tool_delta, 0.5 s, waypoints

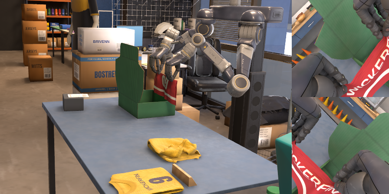R 82 344 2044, 1 100 -9, -73 -6 -68, 0, tips 13 41 124, 21 50 126, 3 51 123, -12 47 121, -28 49 109. L 143 355 1910, -5 100 4, 100 5 7, 0, tips 14 -39 124, 21 -51 126, 3 -48 126, -13 -47 122, -28 -49 109. Base. Camera 1385, 1 23 97, 100 -3 0

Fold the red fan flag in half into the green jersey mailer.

R499501500500500500500t507536480i497478489m501492496r500500500l500500500 L500499500500500500501t506462479i497524488m502512493r500500500l500500500 B493395500
